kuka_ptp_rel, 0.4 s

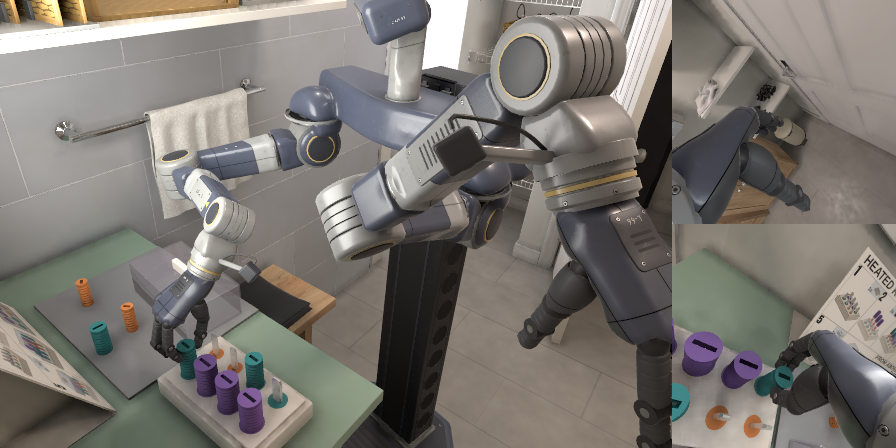R joints 21 80 -85 99 44 -86 75, 516 -16 112, 2 1 -100, 100 3 2, 24, tips 15 27 124, 24 66 126, 6 66 125, -10 42 57, -22 41 52. L joints 9 113 46 61 -90 -101 -4, 420 547 455, -1 0 -100, -26 -97 0, 96, tips 15 12 123, 21 -106 124, 4 -106 125, -13 -107 122, -28 -104 102. Torso joints 576. Base. Camera 725 605 736, -57 -64 -51, -76 65 3

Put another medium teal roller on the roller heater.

R: PTP_REL {A1 0.18, A2 -0.70, A3 -0.63, A4 -0.06, A5 -0.77, A6 0.54, A7 0.15}
R: GRIP(27.5)
R: SET_thumb({thumb_x -1.1, thumb_y -16.6, thumb_z 4.1})
R: SET_index({index_x 1.9, index_y 10.0, index_z 2.2})
R: SET_middle({middle_x 0.0, middle_y 8.9, middle_z 2.9})
R: SET_ring({ring_x 0.1, ring_y 0.1, ring_z 1.1})
L: PTP_REL {A1 0.00, A2 -0.01, A3 0.01, A4 -0.05, A5 0.00, A6 0.01, A7 0.04}
